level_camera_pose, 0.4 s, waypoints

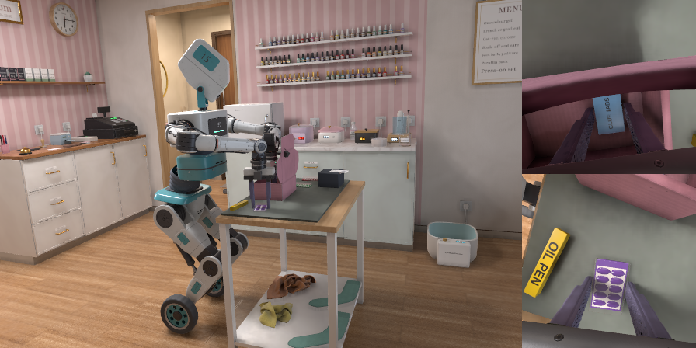R -24 471 1639, 0 100 0, 99 0 -17, 55. L 30 470 1831, 0 100 0, -37 0 -93, 51. Base. Camera 496, -1 20 98, 100 5 0
R494618660500600500599500483055 L508617708500600500463500407051 B500500500

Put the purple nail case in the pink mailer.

R493611661500600500599500486054 L508598709
